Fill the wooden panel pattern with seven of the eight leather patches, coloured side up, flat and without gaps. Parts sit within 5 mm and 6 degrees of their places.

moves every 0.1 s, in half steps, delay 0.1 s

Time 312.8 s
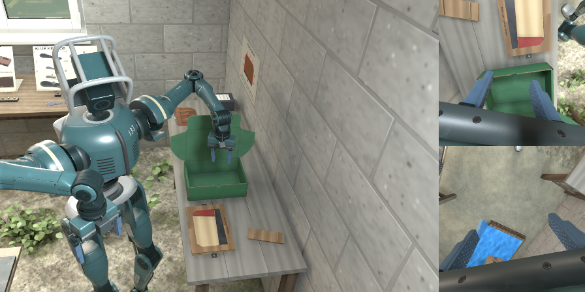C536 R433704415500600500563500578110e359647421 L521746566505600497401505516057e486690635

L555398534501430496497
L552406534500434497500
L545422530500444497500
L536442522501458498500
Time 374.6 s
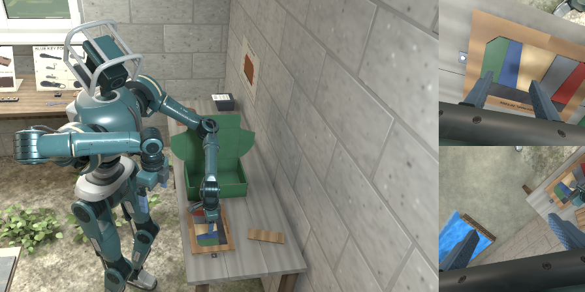C536 R463704462500600500537500593110e390647446 L510806524501600500477500597057e503728595

hold
hold
L510468493
L522432487500498500500
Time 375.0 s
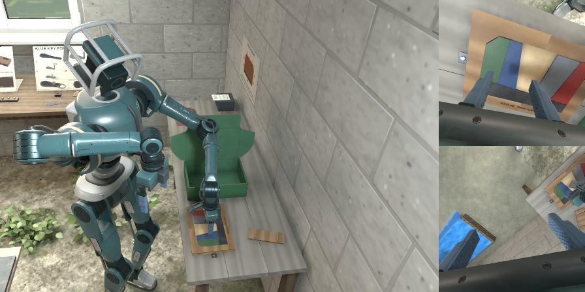C536 R463704462500600500537500593110e390647446 L510806524501600500477500597057e503728595

L535398484500496500500
L541382489502494501500
L550370498502490501500
L550374510500486500500
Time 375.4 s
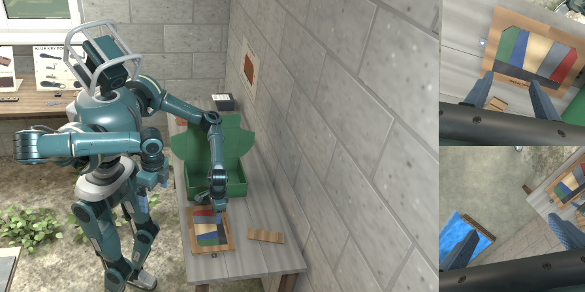C536 R463704462500600500537500593110e390647446 L517784521500600500474500596057e507718595

L552378527501480498500
L555380544503476500500
L554390564503470500500
L551404582503464500500
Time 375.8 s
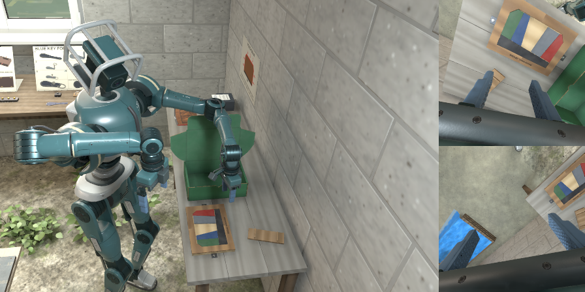C536 R463704462500600500537500593110e390647446 L529758528501600501459499591057e510705600

L551418599503458500500
L548432609503456500500
L543446618503454500500
L541456624501452498503
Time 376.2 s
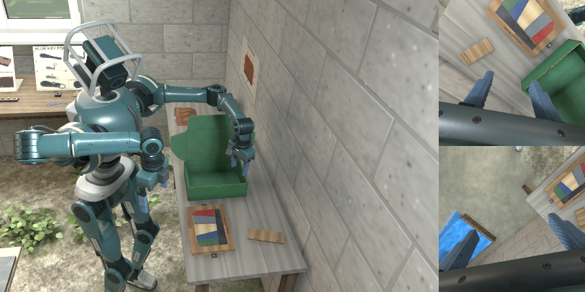C536 R463704462500600500537500593110e390647446 L539742550501600502434499575057e512697615

L539466627502450497500
L537470633501446496500
L535472629498446496500
L536468631496442495504
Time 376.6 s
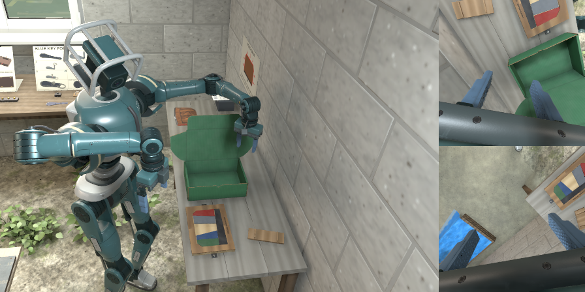C536 R463704462500600500537500593110e390647446 L547734577502600503411501545060e508694635

L534456624490442493500
L532444623486442489500
L528442622483456489500
L524450621485472493505
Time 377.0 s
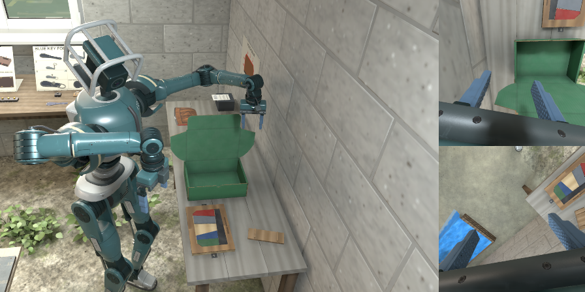C536 R463704462500600500537500593110e390647446 L554724603508600496400508505064e499692654

L521460624488480496500
L519474630491480498500
L511494634492476501500
L501514637492468504505e455504543
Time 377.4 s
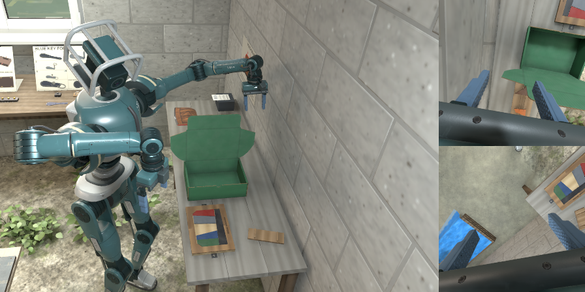C536 R463704462500600500537500593110e390647446 L558717630512599488401510487069e490692665

L488542629495456506500e449506544
L477566616497446510500
L466588595497436510500
L459604574499432512504
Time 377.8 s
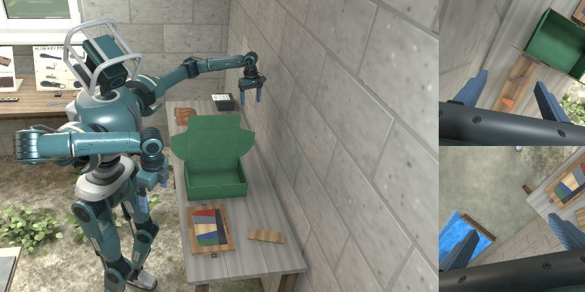C536 R463704462500600500537500593110e390647446 L555727656510599488411503455074e480694675

L450616555500430513500
L446624544500428513500
L445628533502428511500
L445626526502430511500
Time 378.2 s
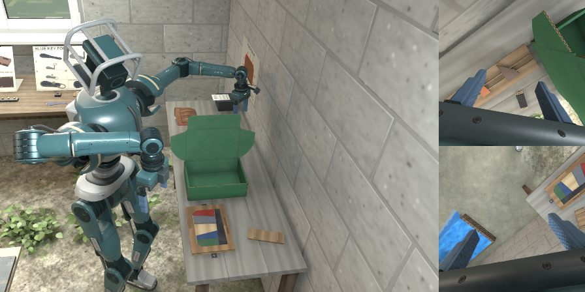C536 R463704462500600500537500593110e390647446 L545752668507599492445497417078e468696682

L445628519503432510500
L449624514502436507500
L449628511504438505500
L453626509505440506500
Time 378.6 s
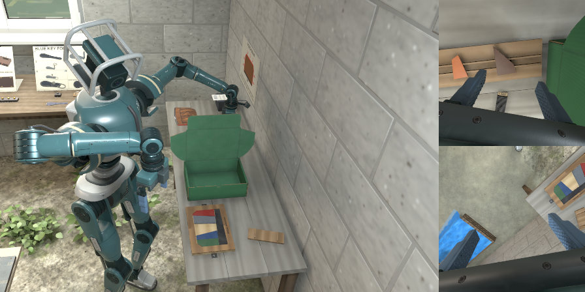C536 R463704462500600500537500593110e390647446 L534779671503600496491496401078e463696684

L458622506504448505500
L465612503503458502500
L476586502503472502500
L487562500502484501500
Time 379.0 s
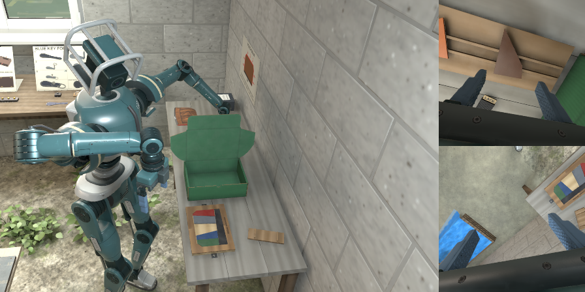C536 R463704462500600500537500593110e390647446 L525804672500600499525499403078e468700682

L496530502
L499510502
hold
hold
hold
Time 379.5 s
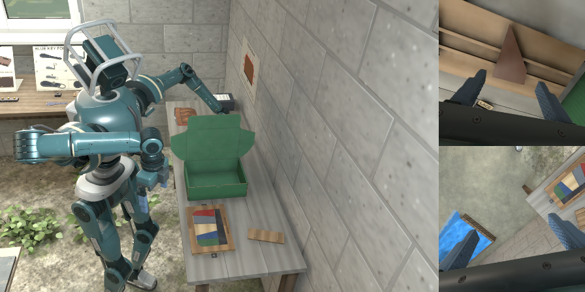C536 R463704462500600500537500593110e390647446 L525810673500600500530500404078e471703680

hold
hold
L501498498
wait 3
L499516502
L498532503
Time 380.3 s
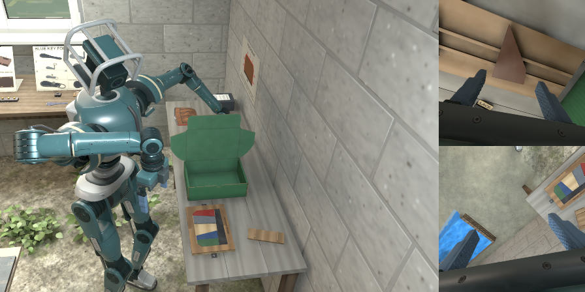C536 R463704462500600500537500593110e390647446 L525810673500600500530500404078e471703680

L495536504502500501500
L496530502e518510489
L499524502
L503520500
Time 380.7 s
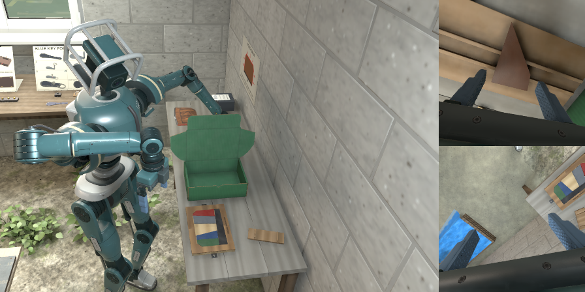C536 R463704462500600500537500593110e390647446 L524816673499600500530500405078e474706678

L499514502
hold
hold
L500500500500500500478
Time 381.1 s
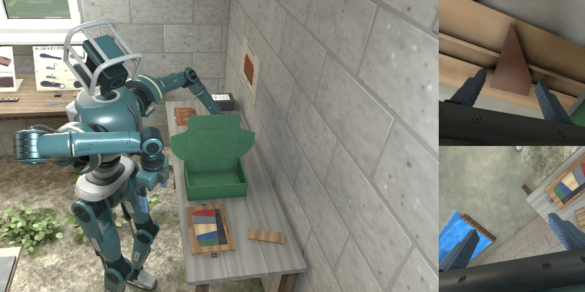C536 R463704462500600500537500593110e390647446 L524819673500600500530500405078e476707677

hold
hold
hold
hold
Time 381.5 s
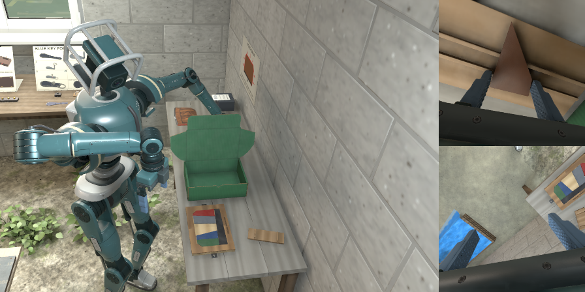C536 R463704462500600500537500593110e390647446 L524819673500600500530500405062e476707677

hold
L500496500
L500476500
L500454500
L500446500
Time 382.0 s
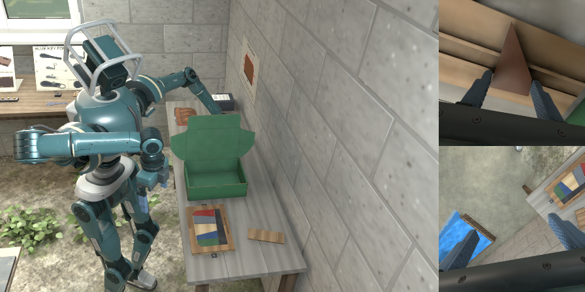C536 R463704462500600500537500593110e390647446 L524817673500600500530500405061e475706677

L501454498
L500474500
L500490500
hold
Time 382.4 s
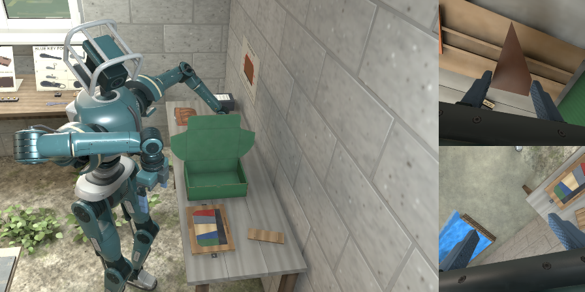C536 R463704462500600500537500593110e390647446 L524808673500600500530500405061e470702681

hold
hold
hold
L500502500
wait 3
L513468500
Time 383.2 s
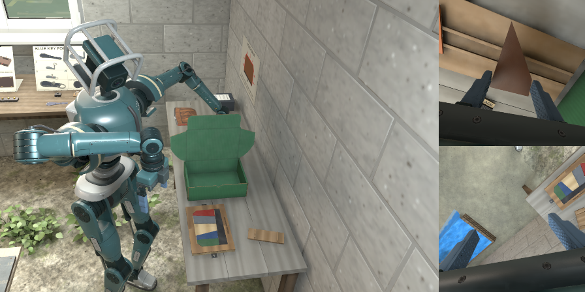C536 R463704462500600500537500593110e390647446 L524808673500600500530500405061e470702681

L531432499
L545400497498500499500
L549386495498500499500
L551374496498500499500
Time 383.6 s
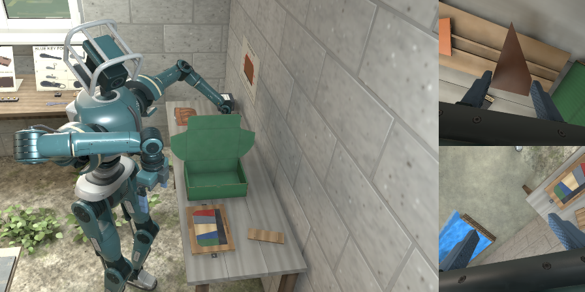C536 R463704462500600500537500593110e390647446 L529796673500600500530500404061e467699682

L548374496497500498500
L546370495495500496500
L542370494492500497500
L537364488491500496500
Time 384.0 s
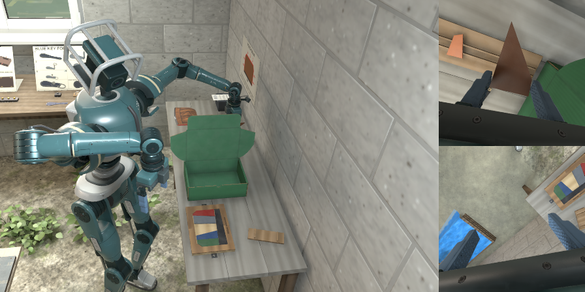C536 R463704462500600500537500593110e390647446 L539769672502600498530497405061e466697683

L529364485488500493500
L517366475483500489500
L506370459478502489500
L501380436478502489500
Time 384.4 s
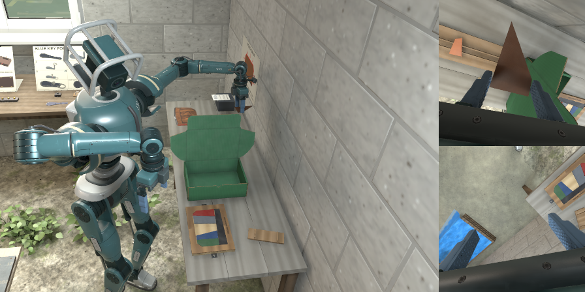C536 R463704462500600500537500593110e390647446 L545741669507599488529487405061e467696682

L501396413482504491500
L501420390488504496500
L498446373494504501500e543492477
Re499496502 L493472367499504504500e545488474
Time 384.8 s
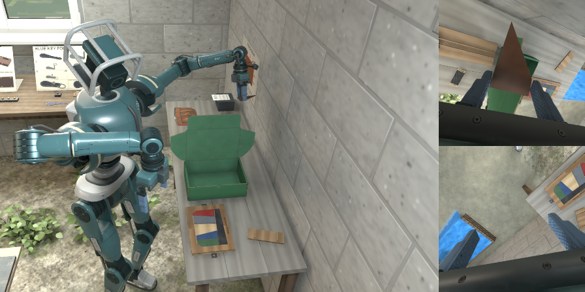C536 R463704462500600500537500593110e390647446 L545718652513596476526473407061e470695681

L487492365505504506500e549488469
L480508364508504509500e553492463
L474522369510502510500e554494458
L467532372512502511500
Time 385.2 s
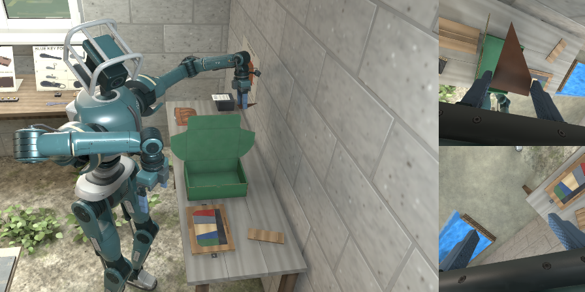C536 R463704462500600500537500593110e390647446 L542715624509597479525477406061e481692674

L464536375514502511500
L460544377514500511500
L458548380513500510500
L454552385513502510500
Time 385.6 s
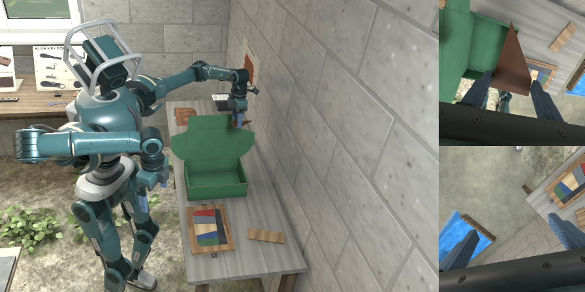C536 R463704462500600500537500593110e390647446 L535723597501599489525489404061e494692662

L454554389511502508500e551506420
L451560392511500506500e545508418
L450566394509500504500e540516415
L446570399506502502500e534524413
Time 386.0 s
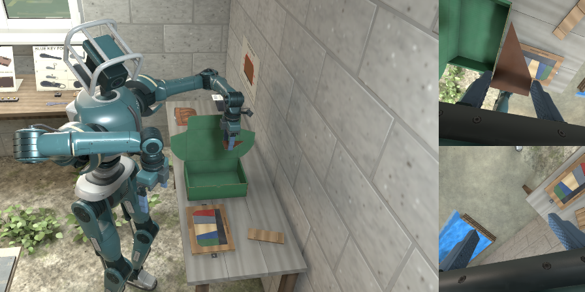C536 R463704462500600500537500593110e390647446 L525735573495600498525499403061e505693644

L444578402504502501500e527526412
L443586409501502498500e519534419
L446594416500502497500
L449606428498502496500
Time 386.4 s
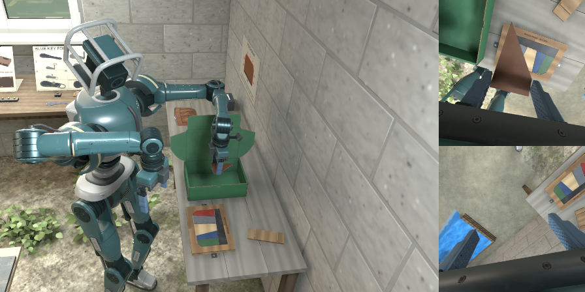C536 R463704462500600500537500593110e390647446 L513751552495600502524503403061e510699626

L455612440498502496500
L461622453496500495500
L467626460496500495500
L475632471
